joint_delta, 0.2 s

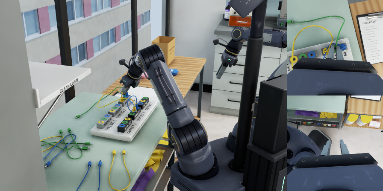R joints -22 -18 -15 113 -11 70 -38, 332 -239 212, 26 26 -93, 71 -71 0, 30. L joints -19 46 -1 71 -47 50 58, 664 109 95, 49 15 -86, 29 -96 0, 5. Torso joints 412. Base. Camera -731 968 788, 75 -53 -40, -58 -82 -1

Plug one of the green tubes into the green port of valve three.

L500500500500500501500516 B500500500
